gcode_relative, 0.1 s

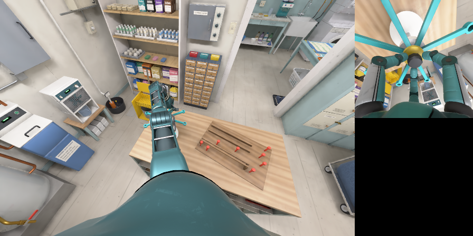R 648 126 1056, -6 15 -99, -36 92 16, 38, tips 0 -24 152, 26 15 152, -24 14 152. Base. Head 3 52. Camera 105 5 1713, 62 4 -79, 6 -100 0

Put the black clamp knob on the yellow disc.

G91 G1 X0.2 Y0.7 Z0.6 A1.8 B0.7 C0.0 S46.6
M100 (middle) 0.4 -1.1 0.1
